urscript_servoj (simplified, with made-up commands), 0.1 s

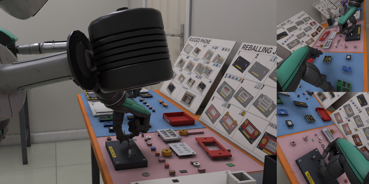R joints 125 27 -105 126 56 -64 82, 457 58 27, 4 2 -100, 87 48 4, 0, tips 18 37 106, 19 53 108, 7 44 68, -10 41 61, -21 40 55. L joints 113 97 -90 111 132 -60 -44, 478 321 90, 0 -30 -96, -63 75 -23, 96, tips 15 12 123, 21 -106 124, 4 -106 125, -13 -107 122, -28 -104 102. Torso joints 98. Base. Camera 276 -734 335, 24 95 -21, 97 -25 0
right: servoj([2.1898, 0.4772, -1.8387, 2.1997, 0.9838, -1.1182, 1.4247])
right: rq_move(255)
right: set_thumb([0.018, 0.037, 0.106])
right: set_index([0.019, 0.053, 0.108])
right: set_middle([0.007, 0.044, 0.068])
right: set_ring([-0.010, 0.041, 0.061])
right: set_little([-0.021, 0.040, 0.055])
left: servoj([1.9749, 1.6928, -1.5714, 1.9335, 2.3071, -1.0557, -0.7663])
left: rq_move(0)
left: set_thumb([0.015, 0.012, 0.123])
left: set_index([0.021, -0.106, 0.124])
left: set_middle([0.004, -0.106, 0.125])
left: set_ring([-0.013, -0.107, 0.122])
left: set_little([-0.028, -0.104, 0.102])
set_torso([0.098])
set_base([0.000, 0.000, 0.0000])

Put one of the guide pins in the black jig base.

right: servoj([2.1826, 0.4832, -1.8423, 2.2050, 0.9666, -1.1127, 1.4330])
right: set_thumb([0.018, 0.039, 0.105])
right: set_index([0.020, 0.051, 0.107])
right: set_middle([0.006, 0.044, 0.068])
right: set_ring([-0.010, 0.041, 0.060])
